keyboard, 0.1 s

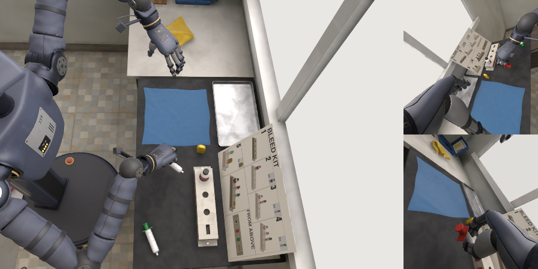R -8 1082 425, 31 95 4, 58 -23 79, 15, tips 15 29 124, 23 60 126, 6 59 125, -10 42 56, -22 42 51. L -43 861 698, 0 100 0, -77 0 63, 96, tips 15 12 123, 21 -106 124, 4 -106 125, -13 -107 122, -28 -104 102. Base. Camera 1995, 10 89 44, 99 -11 0

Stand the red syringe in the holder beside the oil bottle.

R> d8 r2 s5 i3 e2 j2 x15
